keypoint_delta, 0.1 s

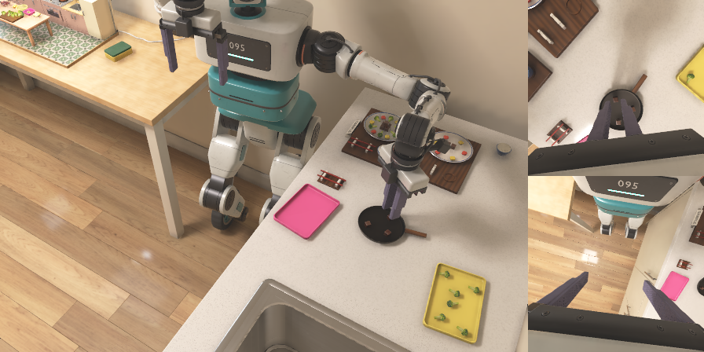R -164 713 1015, 0 100 0, 92 0 -40, 128. L 310 945 772, 0 100 0, 37 0 -93, 23. Base. Camera 991, 0 73 68, 100 0 0

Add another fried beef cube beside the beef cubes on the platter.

R500500500 L499505499499501501499500501 B500500500
